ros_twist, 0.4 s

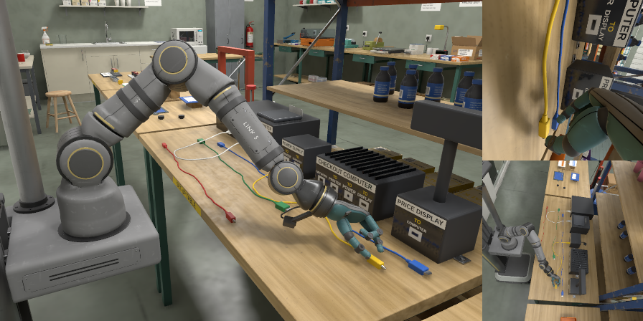R 524 -350 28, 9 -78 -61, 100 8 3, 13, tips 13 21 104, 13 57 106, 5 37 62. Base. Camera 20 -793 444, 42 84 -35, 89 -45 0

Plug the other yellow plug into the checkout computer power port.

twist: {linear: {x: 0.000, y: 0.000, z: -0.022}, angular: {x: 0.00, y: 0.00, z: 0.00}}
gripper: {position: 0.003}
thumb: {thumb_x: 0.000, thumb_y: 0.011, thumb_z: 0.000}
index: {index_x: 0.003, index_y: -0.016, index_z: 0.000}
middle: {middle_x: 0.000, middle_y: 0.000, middle_z: 0.000}
cmd_vel: {linear: {x: 0.000, y: 0.000}, angular: {z: 0.000}}
